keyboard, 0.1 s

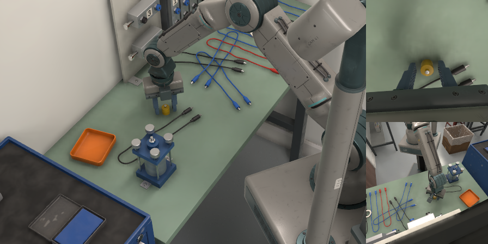R -116 1318 1261, 0 100 0, 98 0 21, 42. Base. Camera 1336, -4 74 67, 100 5 0

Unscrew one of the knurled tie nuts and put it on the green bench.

> d1 r10
